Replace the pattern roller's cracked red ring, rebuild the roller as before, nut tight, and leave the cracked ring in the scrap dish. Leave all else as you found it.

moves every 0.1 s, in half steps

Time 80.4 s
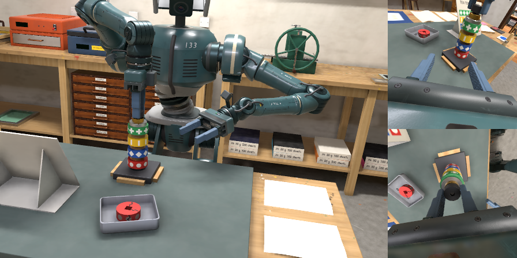C521 R473586501500600500525500597031e429524561 L507606512421526444442500582070e617589577

R499502501500574500500
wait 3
R500500500500500500500
hold
hold
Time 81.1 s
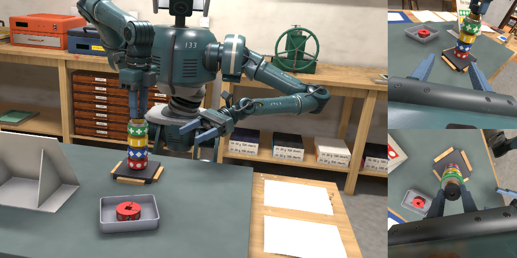C521 R473586500501600500546500589031e430522562 L507606512421526444442500582070e617589576

hold
R499500501500472500510
R499502501500440500507
R499502501500410500500
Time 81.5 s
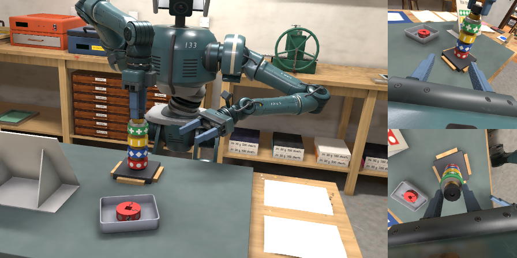C521 R473587501501600500527500596039e429523561 L507606512421526444442500582070e617589576

R499500499500390500500
R500500500500378503500
R500500500499378501500
R500500500500376500500
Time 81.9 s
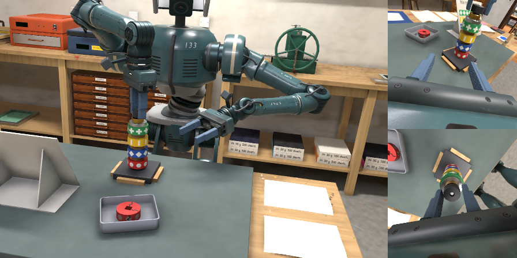C521 R473587501500600500438500579038e426527559 L507606512421526444442500582070e617589577

R499498499500376500500
R501500499501376501500
R501500499500376500500e494512495
R500500500500376500500
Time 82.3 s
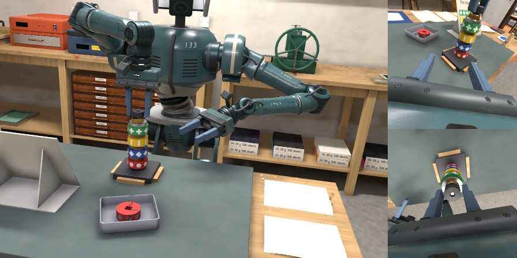C521 R473587500500600500400500500038e424531558 L507606512421526444442500582070e617589577

R500500500500376500500
R500500500500376500500
R500500500500376500500
R500500500501378501500
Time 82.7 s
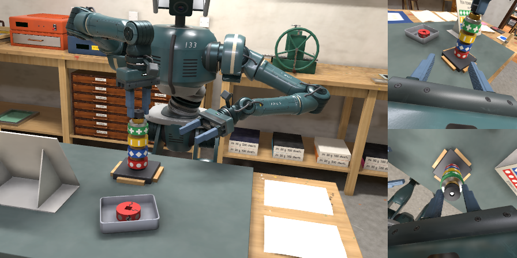C521 R473587501500600500437500422038e422535557 L507606512421526444442500582070e617589577

R500500500501378501500
R501500499500376500500
R500500500500376500500
R500500500500378500500
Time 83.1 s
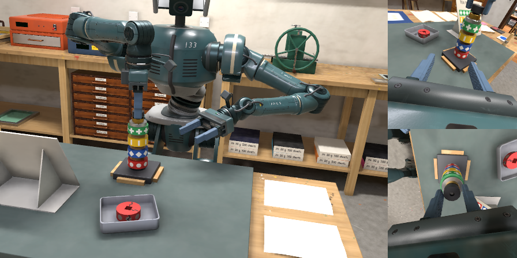C521 R473586501500600500522500402038e421538555 L507606512421526444442500582070e617589577

R500500500500378500500e499506499
R500500500500378500500
R500498500499376501500
R500500500500376503500
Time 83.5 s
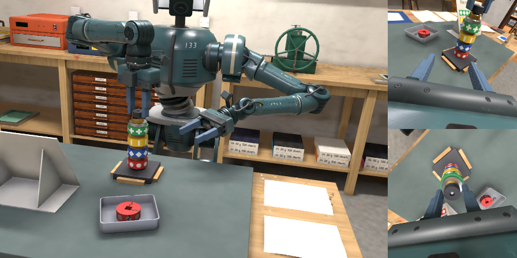C521 R473586501500600499590500456038e421540555 L507606512421526444442500582070e617589576

R500500500501376501500
R500500500501378501500
R500500500500386500500
R500500500500424500500
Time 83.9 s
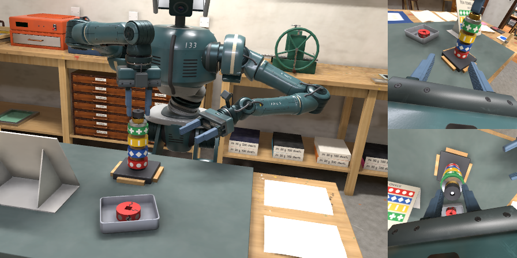C521 R473586501500600500593500537038e421543554 L507606512421526444442500582070e617589576

R500500500
hold
hold
R500500500500526500461
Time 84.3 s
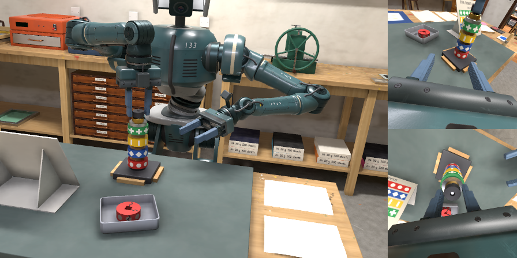C521 R473586501500600500592500540038e421543554 L507606512421526444442500582070e617589577

R500500500500556500500
R501500499500588500500
R500500497500610500500e506486503
R499500499499622499500
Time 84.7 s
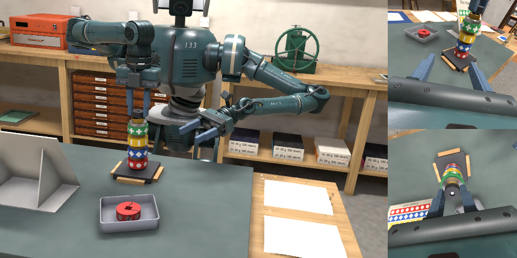C521 R473586501500600500599500485032e421542554 L507606512421526444442500582070e617589576

R499500499499622499500
R500500497500624500500
R501500499499624499500
R501500499499626499500e500484506
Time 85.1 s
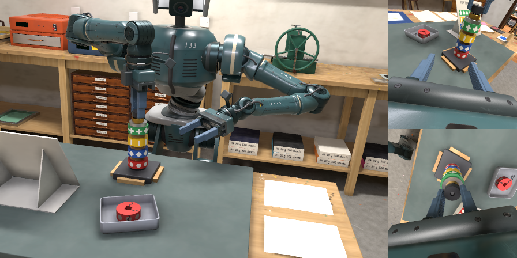C521 R473586501500600500541500409032e421539555 L507606512421526444442500582070e617589576

R501500499499622499500
R501500499499624499500
R500500497499622499500
R500500497497624500500
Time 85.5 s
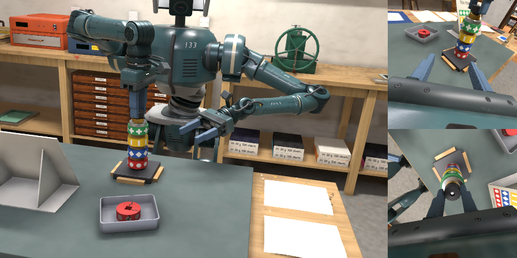C521 R473586501500600501454501411032e422537556 L507606512421526444442500582070e617589577

R500500497497624500500e504480507
R500500497497624500500
R500500497497624500500
R500502497497622500500
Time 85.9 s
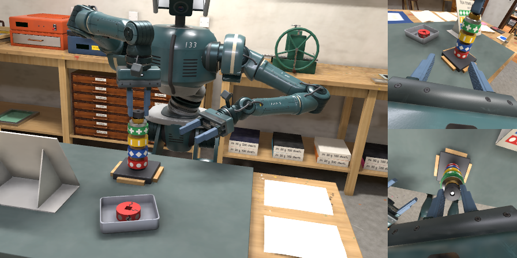C521 R473587501500600501402501481032e423533557 L507606512421526444442500582070e617589577

R500502497499622501500e510478510
R499502499499624501500
R499502499499624501500
R499502499499624501500
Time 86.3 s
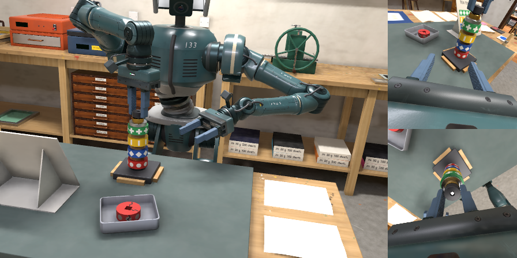C521 R473587501501600500424500565032e425529559 L507606512421526444442500582070e617589577

R499502499499624501500
R500502500499622501500
R500502500500624500500
R500502500500624500500
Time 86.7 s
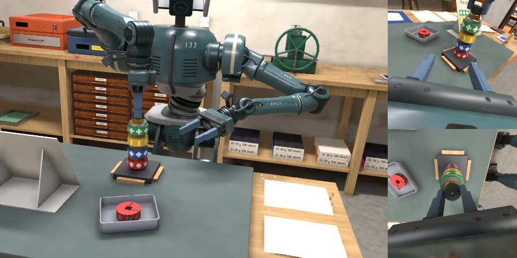C521 R473587501500600500491500600032e427526560 L507606512421526444442500582070e617589577

R500502500500616500500e520478511
R500502500500576500500
hold
hold
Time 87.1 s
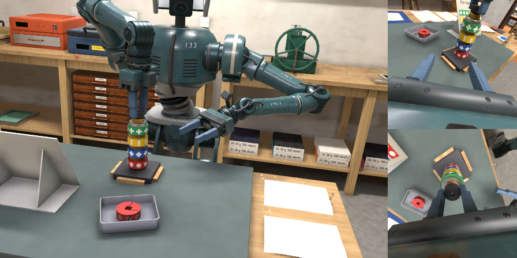C521 R473587501500600500546500589032e430523562 L507606512421526444442500582070e617589576

hold
R500502500500472500510
R500502500500442500507
R500502500500410500500
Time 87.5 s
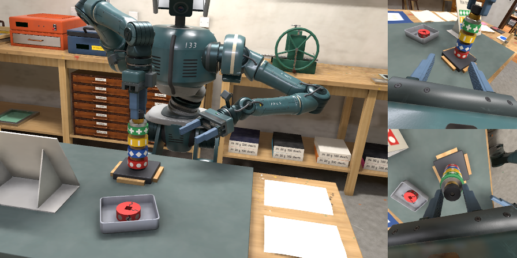C521 R473587501500600500528500596040e429524561 L507606512421526444442500582070e617589576

R499498499500388500500
R499498499500380500500
R500500500500378500500
R500500500499378501500
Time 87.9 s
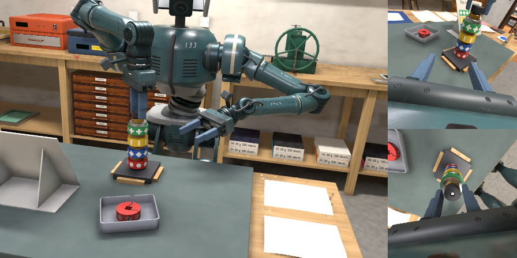C521 R473587501500600500438500578039e426528559 L507606512421526444442500582070e617589576

R500500500499378501500
R501500499500376500500
R500500500501376501500
R499500499500376500500e494512495
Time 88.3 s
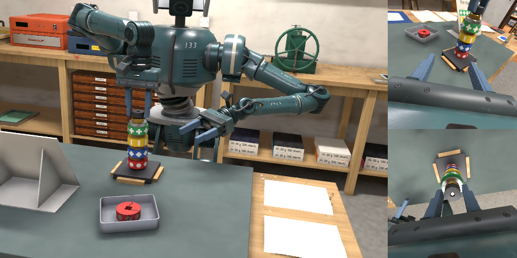C521 R473587500500600500401500512039e424532557 L507606512421526444442500582070e617589577

R500500500500376500500
R500500500500376500500
R500500500500376500500
R500500500501378501500
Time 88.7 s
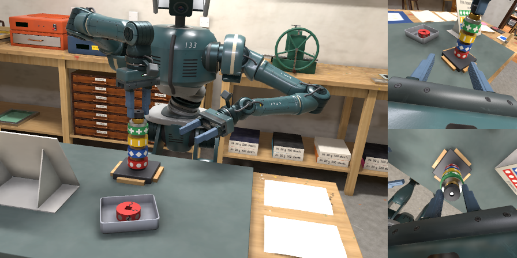C521 R473587501500600500437500422039e422535556 L507606512421526444442500582070e617589577

R500500500500376500500
R501500499500376500500
R500500500499378501500
R500500500499378501500
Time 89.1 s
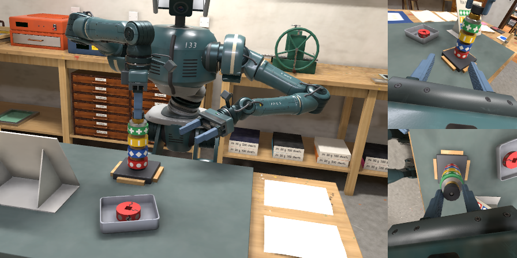C521 R473587501500600499521499402039e421538555 L507606512421526444442500582070e617589577

R500500500501376501500
R500500500501376501500e501506499
R500500500501378501500
R500500500500376500500
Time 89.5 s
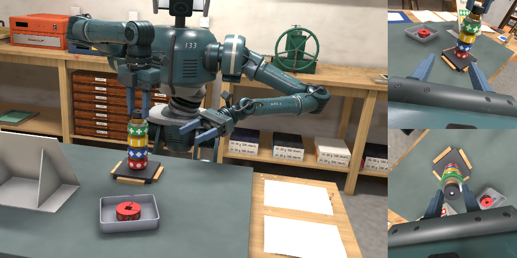C521 R473587500500600500590500456039e421540555 L507606512421526444442500582070e617589576

R500500500500378500500
R500500500501376501500
R500500500500384503500
R500502500500426500500
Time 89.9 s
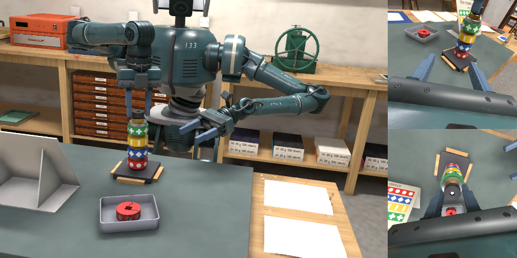C521 R473587501500600500593500537039e421543554 L507606512421526444442500582070e617589576

R500500500500472500500
hold
hold
R500500500500526500461
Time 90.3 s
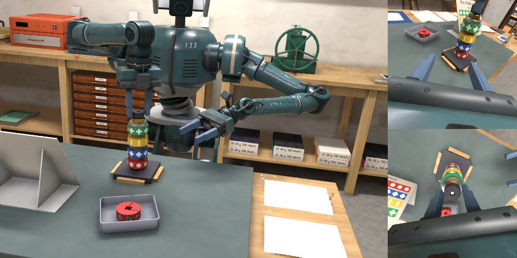C521 R473587501500600500591500540039e421543554 L507606512421526444442500582070e617589576

R500500500500556500500
R500500500499588499500
R500500500499610499500e500486503
R500500500499622499500
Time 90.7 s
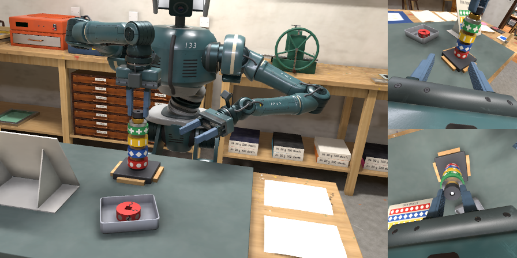C521 R473587501500600500597500475032e421542554 L507606512421526444442500582070e617589576

R500500500499624499500
R501500499499624499500
R501500499499622499500
R501500499499624499500e503482506
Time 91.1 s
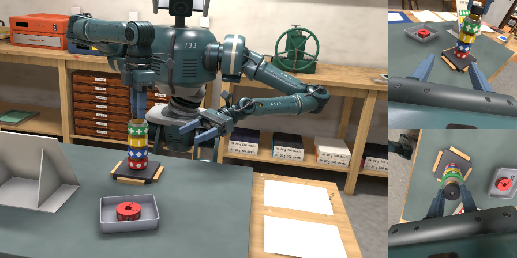C521 R473587501499600500541501409032e421540555 L507606512421526444442500582070e617589576

R501500499499624499500
R501500499499624499500
R501500499499626499500
R503500497497624500500
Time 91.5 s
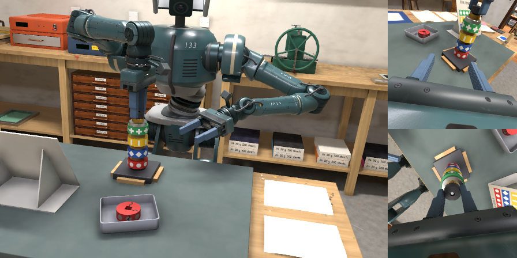C521 R473587501500600501464501407032e422537556 L507606512421526444442500582070e617589577

R503500497497622500500
R503500497496624499500
R500502497497624500500e504478507
R500502497497624500500
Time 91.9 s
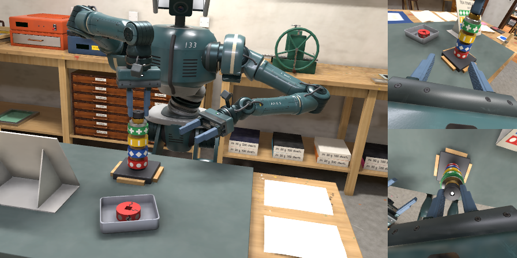C521 R473587501500600501402501481032e423534557 L507606512421526444442500582070e617589577

R500502497499624501500
R500502497499622501500
R500502497499622501500
R500502497499626501500
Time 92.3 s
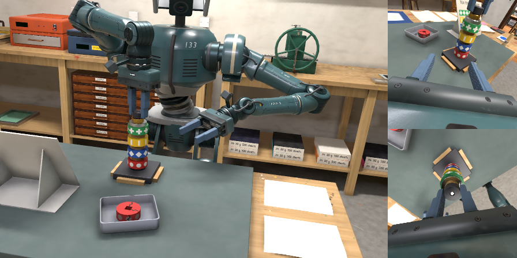C521 R473587501501600500424500565032e424530558 L507606512421526444442500582070e617589577

R500502497499624501500e516478509
R499502499499624501500
R499502499500624500500
R499502499500622500500
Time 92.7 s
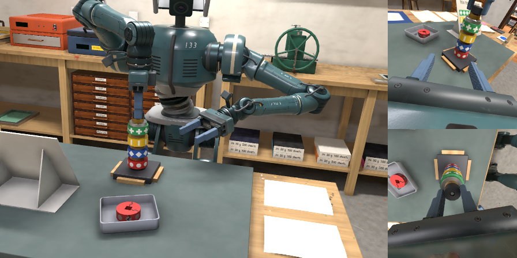C521 R473587501500600500503500600032e427526560 L507606512421526444442500582070e617589577

R499502499500616500500
R499502499500574500500
R500502500500530500500
hold
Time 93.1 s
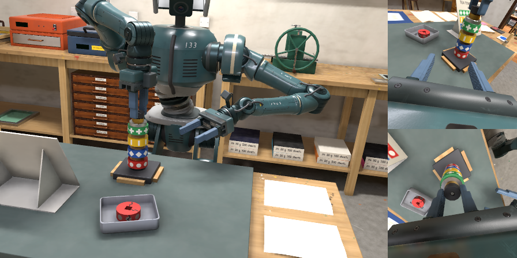C521 R473587500500600500546500589032e429524561 L507606512421526444442500582070e617589577

hold
R499502501500472500510
R499502501500442500507
R499500499500410500500
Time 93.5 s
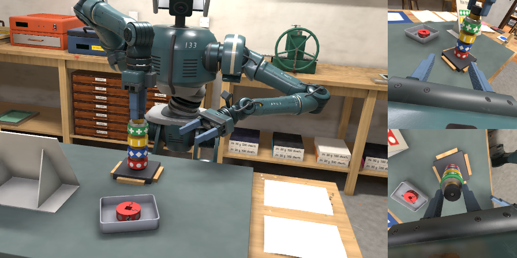C521 R473587501500600500520500598039e428525561 L507606512421526444442500582070e617589576

R501500499500388500500
R501500499500380500500
R500500500500378500500e491512495
R500498500499376501500
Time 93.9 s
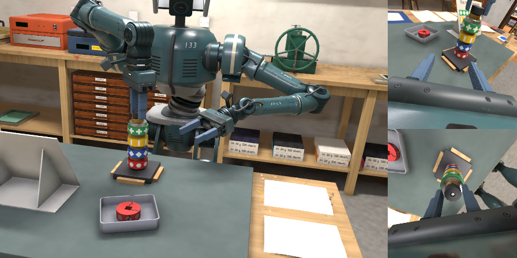C521 R473587500500600500438500578039e425528559 L507606512421526444442500582070e617589577

R500500500499376501500
R500500500500378500500
R499500499501376501500
R499500499501376501500
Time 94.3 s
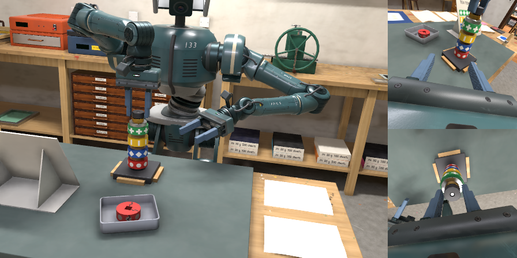C521 R473587500500600500400500500039e424532557 L507606512421526444442500582070e617589577

R500500500500376500500
R500500500500378500500
R501500501500376500500
R501500499500378500500
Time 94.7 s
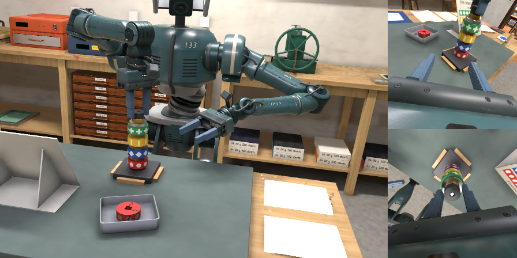C521 R473587501500600500429500430039e422536556 L507606512421526444442500582070e617589577

R500500500500376500500
R500500500501378501500e499508499
R500500500501376501500
R500500500500376500500
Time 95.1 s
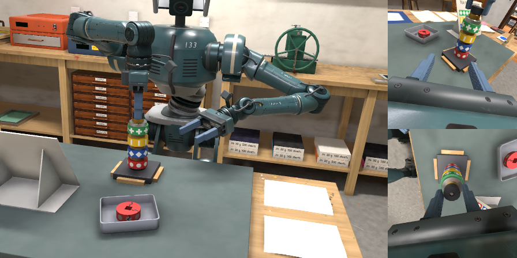C521 R473587500500600500522500402039e422538555 L507606512421526444442500582070e617589577

R500502500500376500500
R500500500500378500500
R500500500500378500500
R499500499500376503500
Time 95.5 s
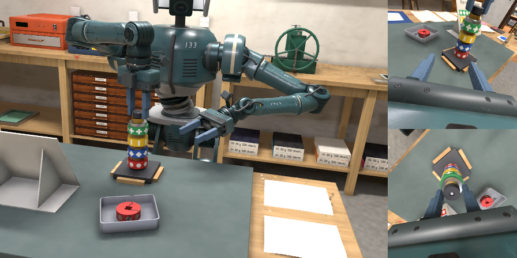C521 R473587501501600500590500456039e421541555 L507606512421526444442500582070e617589577

R500500500500376503500
R503500500500378500500
R500500500500384500500
R497500500501426501500
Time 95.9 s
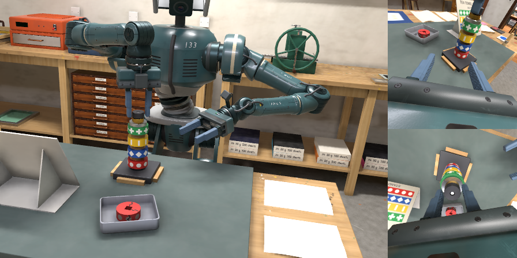C521 R473587500500600500593500537039e420544554 L507606512421526444442500582070e617589577

R500500500501472501500
hold
hold
R500500500500526500461
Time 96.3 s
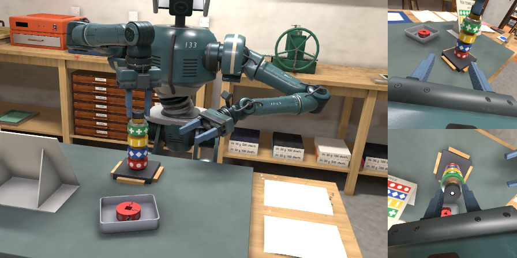C521 R473587500500600500591500542039e421544554 L507606512421526444442500582070e617589577

R500500500499556499500e497492503
R500500500499588499500
R500500500500610500500
R500500500500620500500
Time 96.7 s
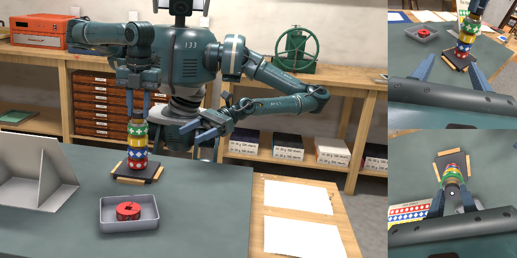C521 R473587500500600500597500475032e421542554 L507606512421526444442500582070e617589577

R500500500499624499500e500484506
R501500501499624499500
R501500501499624499500
R503500500499624499500
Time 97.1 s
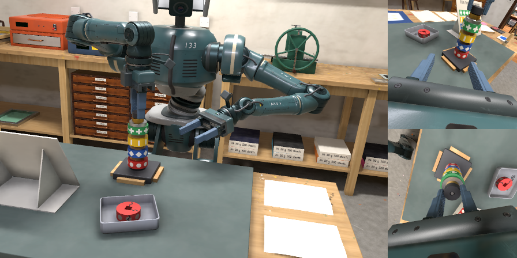C521 R473587501500600501541501409032e421540555 L507606512421526444442500582070e617589576

R503500500499624499500
R503500500499626499500
R501500499499624499500e502482507
R503502497497624500500
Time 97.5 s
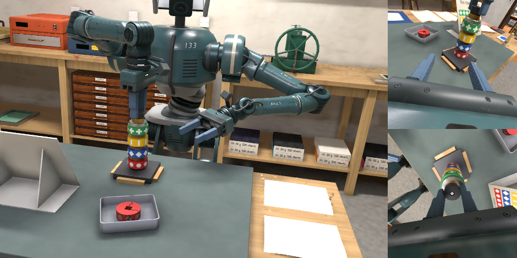C521 R473587501500600501454501411032e422537556 L507606512421526444442500582070e617589576

R503502497497622500500
R503502497497624500500
R503502497497624500500
R501502496497624500500
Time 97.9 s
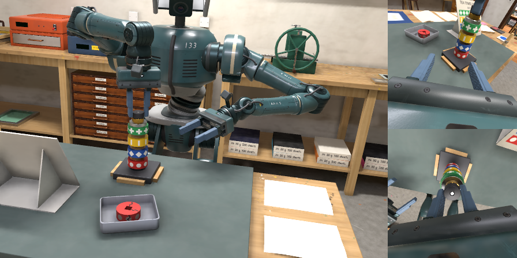C521 R473587501500600501405501470032e423534557 L507606512421526444442500582070e617589576

R501502496497624500500e509476508
R500502497499626501500
R500502497499624501500
R500502497499624501500
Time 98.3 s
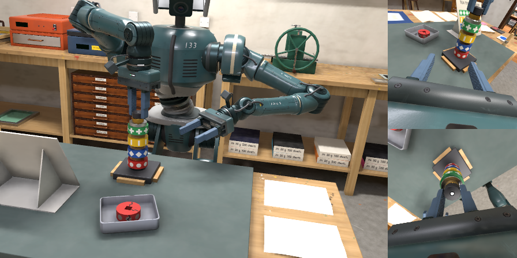C521 R473587501501600501424500564032e424530558 L507606512421526444442500582070e617589577

R500502497499624501500
R499502499499624501500
R499502499499624501500
R499502499501624501500
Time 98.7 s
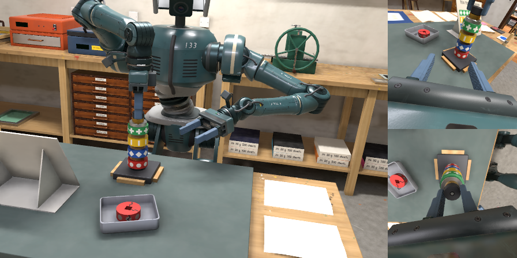C521 R474587501500600500503500600032e427526560 L507606512421526444442500582070e617589576

R497502500500616500500
R497502500500574500500e513484507
R499502501501528501500
hold
